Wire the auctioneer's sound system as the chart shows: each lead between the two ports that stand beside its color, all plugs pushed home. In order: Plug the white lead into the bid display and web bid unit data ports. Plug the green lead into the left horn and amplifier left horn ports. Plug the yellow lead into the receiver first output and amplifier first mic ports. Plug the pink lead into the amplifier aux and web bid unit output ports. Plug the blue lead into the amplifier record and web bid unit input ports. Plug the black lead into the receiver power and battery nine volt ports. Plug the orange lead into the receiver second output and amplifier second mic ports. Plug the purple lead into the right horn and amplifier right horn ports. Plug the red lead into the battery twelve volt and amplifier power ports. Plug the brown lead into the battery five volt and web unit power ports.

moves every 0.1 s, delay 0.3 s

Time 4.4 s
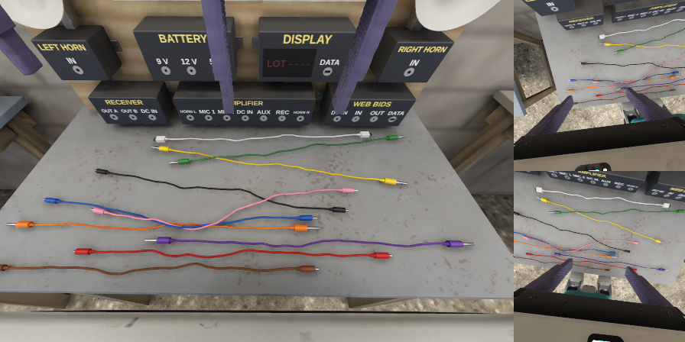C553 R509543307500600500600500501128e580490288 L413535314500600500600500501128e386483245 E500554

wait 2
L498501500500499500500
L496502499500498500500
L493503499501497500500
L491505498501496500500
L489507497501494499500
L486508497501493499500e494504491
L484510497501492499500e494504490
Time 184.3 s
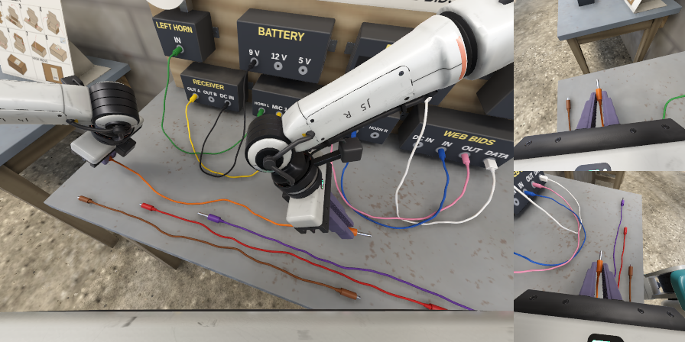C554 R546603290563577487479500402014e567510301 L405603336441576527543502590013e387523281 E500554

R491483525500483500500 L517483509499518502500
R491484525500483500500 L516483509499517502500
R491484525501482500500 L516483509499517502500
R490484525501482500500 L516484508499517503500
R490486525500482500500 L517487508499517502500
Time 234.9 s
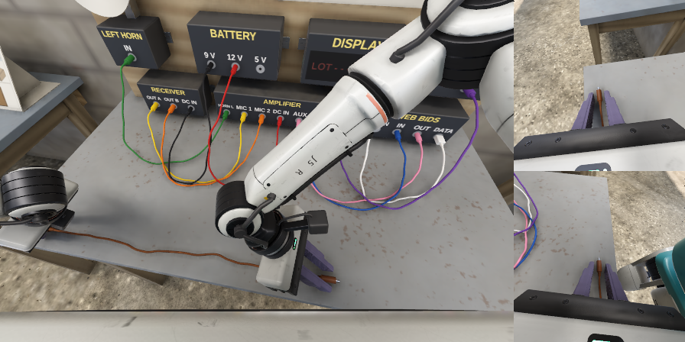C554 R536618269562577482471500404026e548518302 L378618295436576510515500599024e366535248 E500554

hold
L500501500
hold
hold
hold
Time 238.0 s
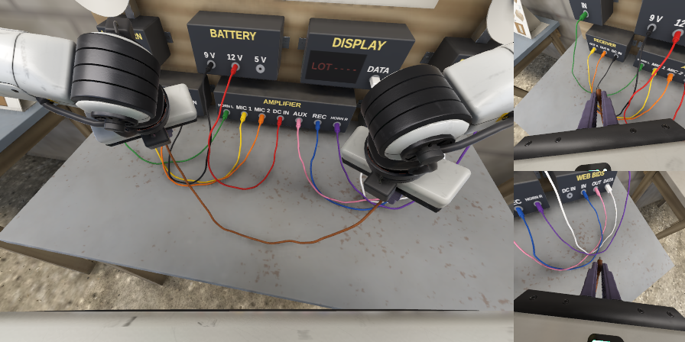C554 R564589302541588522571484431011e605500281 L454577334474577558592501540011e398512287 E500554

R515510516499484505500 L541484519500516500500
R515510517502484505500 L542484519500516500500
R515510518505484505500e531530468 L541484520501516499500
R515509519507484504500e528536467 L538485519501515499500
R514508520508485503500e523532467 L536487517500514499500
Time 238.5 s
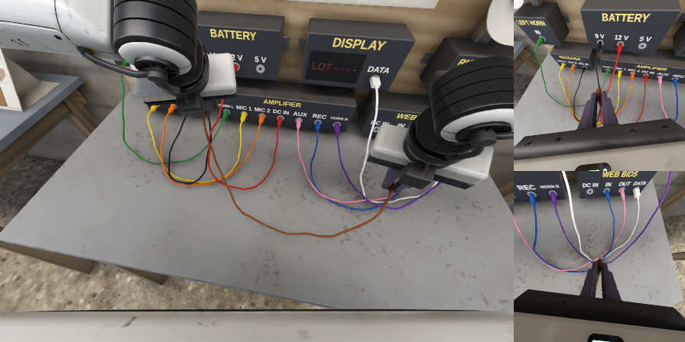C554 R571594311526593526588488454011e620508271 L474570344490577563599501515011e406510291 E500554

R514507524510487501500 L532490517500512500500
R513507530511490500500 L527492517501510500500
R512506537511494499500e505515493 L518498516501507499500
R510505543512496499500e499510504 L510503515500504499500
R509504547511498498500 L505507515e506503503
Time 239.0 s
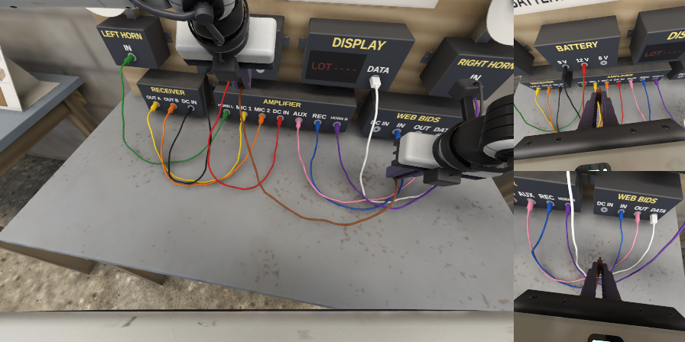C554 R579599323511589545598499479011e633524254 L494562354507577563599500489011e415509295 E500554

R508504547510500498500 L504508515
R506506541508500499500 L503510516
R505508533 L503511517
R503509524502500500500 L503511518
R502509516 L503510518
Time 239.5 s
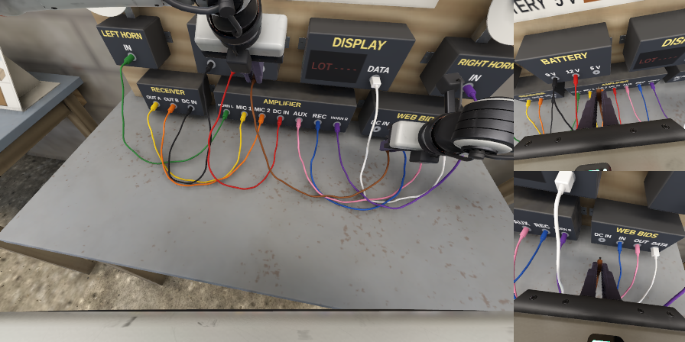C554 R584602347511578561599499484011e632527258 L499565363511577563599500483011e420511297 E500554

R501507508 L502507513
R501504504 L501504507
R500502502 L501501503
L501501502
hold
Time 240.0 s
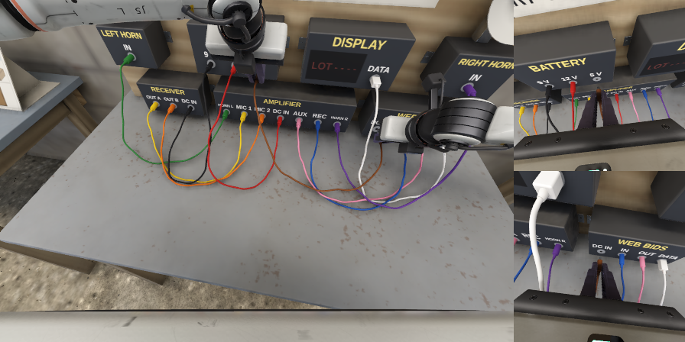C554 R586607357511576564599500484011e629528265 L500570371511577563599500483011e424515299 E500554

R500500500
hold
hold
R501500503 L499499503
R501500506 L500498507
R501500507 L501498508
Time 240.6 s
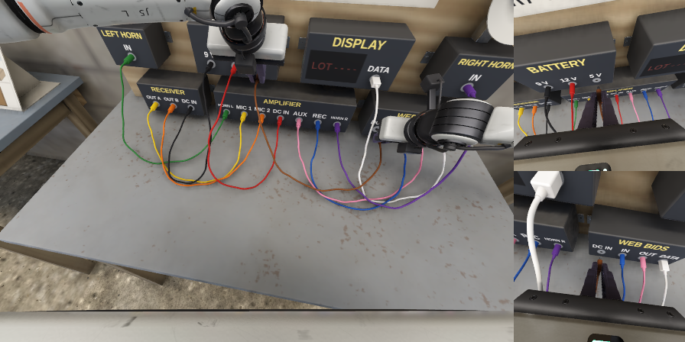C554 R586607357511576564599500484011e629528265 L500571372511577563599500483011e424515299 E500554

R502500507 L501498508501500500500
R502500508 L501499508
R501500508 L501500508
R501500507 L502500507
R501500507 L502500507
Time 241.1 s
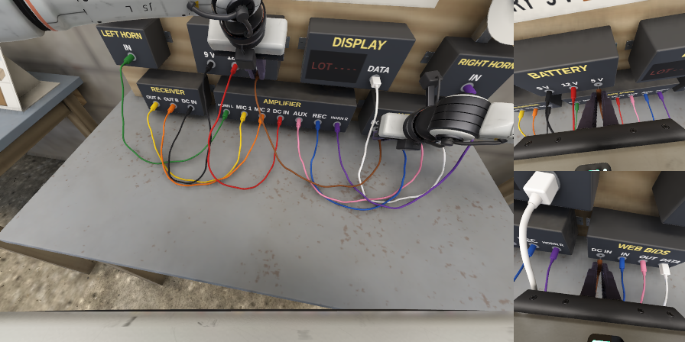C554 R587607360511576564599500484011e628528267 L500570375511577563599500483011e425516300 E500554

hold
L501501506501500500500
R501500505501500500500
hold
hold
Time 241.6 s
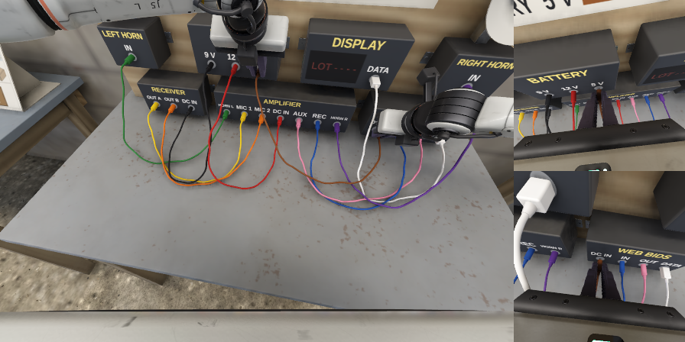C553 R587607363511577563599500484011e627528269 L501570378510577563599500484011e427516301 E500554

R502500509 L501500510
R502500514502500500500 L502500514502500499500
R503499517503500500500 L503500517504500499500
R503499518504500500500 L503499520
R503497516 L502499517
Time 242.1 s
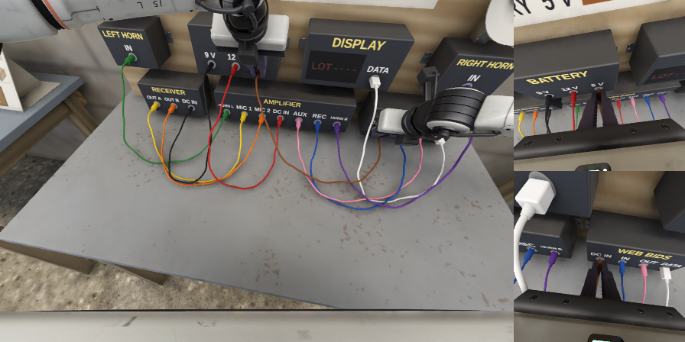C553 R587607364510577563599500484011e627528270 L501570379510578562599500484010e428516301 E500554

hold
hold
hold
hold
hold
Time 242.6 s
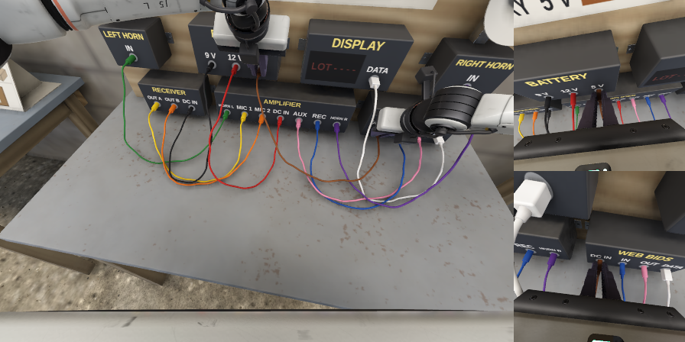C553 R587608365510577562599500483011e626528271 L501570380510578562599501484011e430517302 E500554

hold
hold
R502498509503500499500 L501498509504500499500
R500499502502500500516 L500499502502500499516
R500499501501500500500 L499499500
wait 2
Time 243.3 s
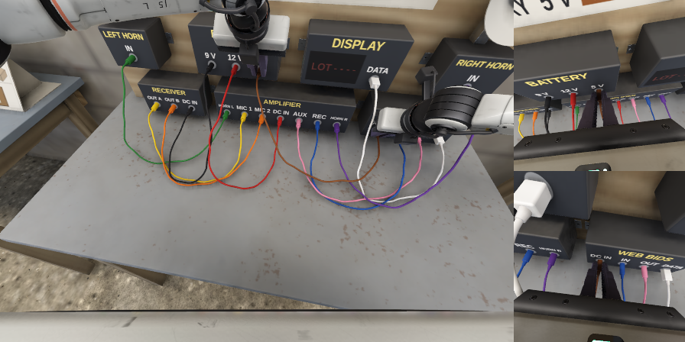C553 R587608365510577563599500484011e626528270 L501570379510577562599501484011e429517301 E500554

hold
hold
R500500499
R499497495 L500497496
R499492491 L499492491
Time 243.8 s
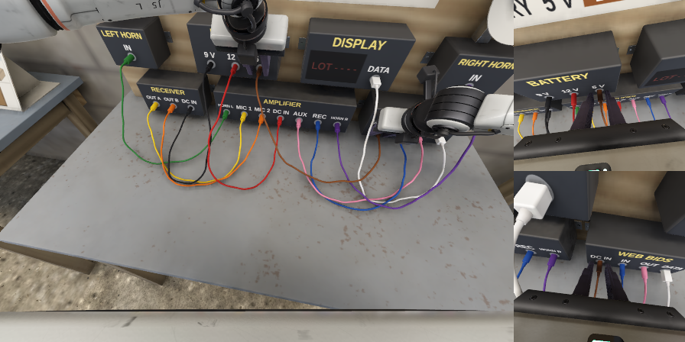C554 R587607364510577563599500484027e627528269 L501570379510577563599500484027e428516300 E500554

R499486484 L497486483
R501482478 L495483476
R507481475 L495484471
R513483474 L494489467
R514488474 L494494464
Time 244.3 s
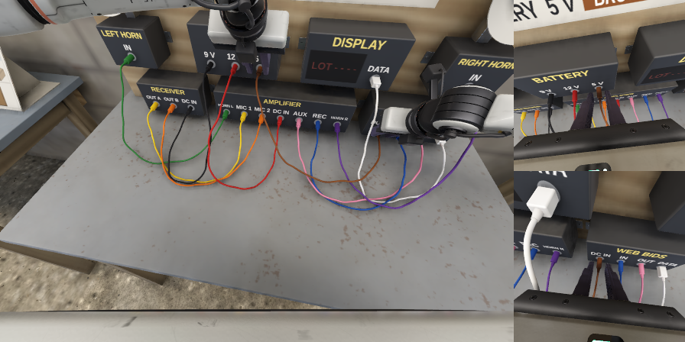C554 R587604360510577563599500484027e629527265 L500566375511577563599500484027e425514299 E500554

R512491474500500500523 L493498463499500500523
R507491475500502500500 L493501463
R501490476500504500500 L494501464
R498487479500507500500 L495501470
R499486482500511500500 L495501476
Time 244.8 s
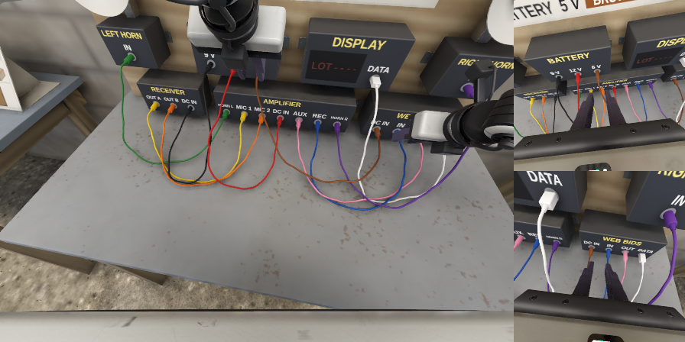C554 R593595345510577564599500484027e636530249 L497561356511576564599500483027e417509295 E500554

R500484486500514500500 L496502481
R500482488499516499500e495486519 L497502484
R500482489499517500500e493481521 L498502485
R501483490500517500500e492482520 L498501485
R501484491500515500500e490486520 L498501486
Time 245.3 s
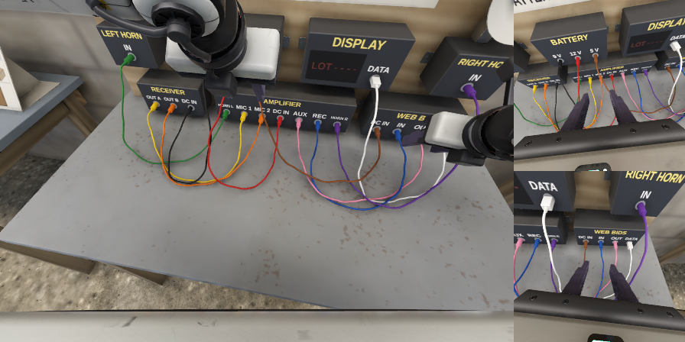C554 R593588334520576562595501468050e637530245 L494561340511577563599500484050e412506292 E500554

R500485493500513500500 L498501488
R501490495500510500500 L498501492
R501494497500506499500 L499501495
R500497499500503500500 L500500497
R500499500500501500500 L500500499
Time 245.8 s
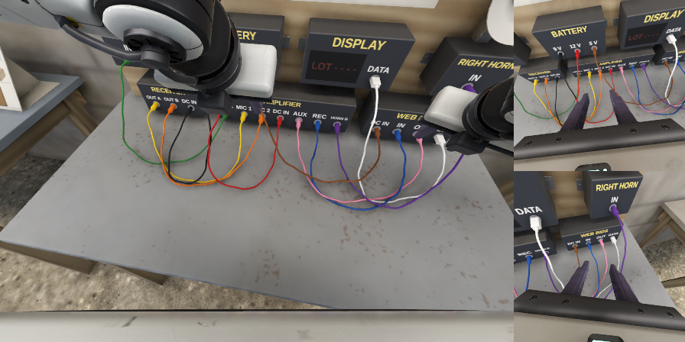C554 R593579329537576553581501441050e632521256 L493562332511577563599500484050e411505291 E500554

hold
hold
hold
hold
hold
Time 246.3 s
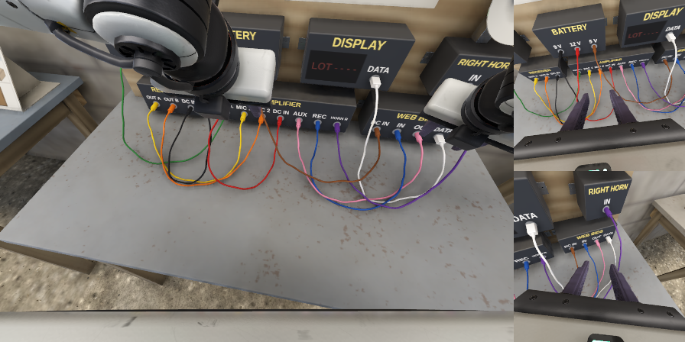C554 R593577328541576550577500436050e631520258 L493562331511577563599500484050e411505291 E500554

hold
hold
hold
hold
hold
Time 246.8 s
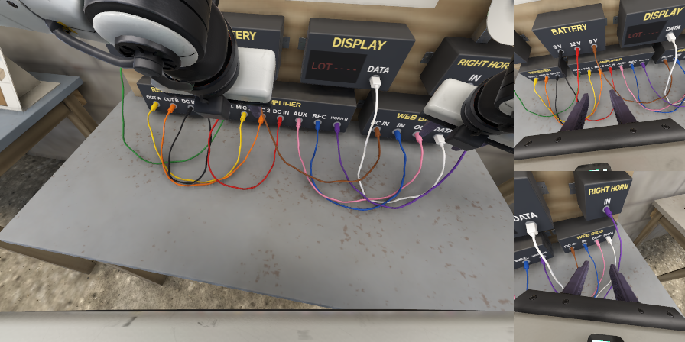C554 R593577328541576550577500437050e631520258 L493562331511577563599500484050e411505291 E500554

done
